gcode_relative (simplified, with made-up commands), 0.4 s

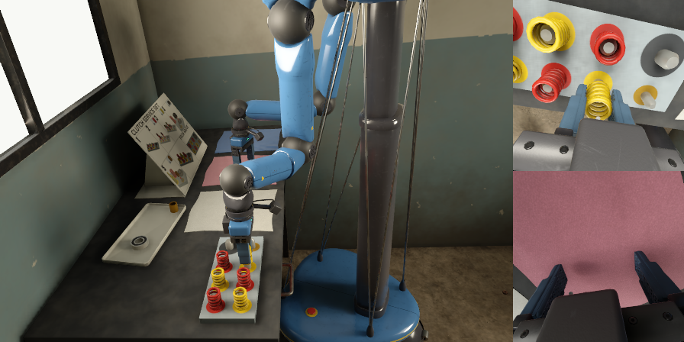R 390 10 830, 0 0 -100, 0 -100 0, 94. L 113 519 863, 0 0 -100, 37 -93 0, 33. Base. Camera -333 1206 1545, 43 -77 -48, -89 -44 -9

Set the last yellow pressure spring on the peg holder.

T2 G91 G1 X0.2 Y0.2 Z-10.0 A0.0 B0.0 C0.0 S26.7
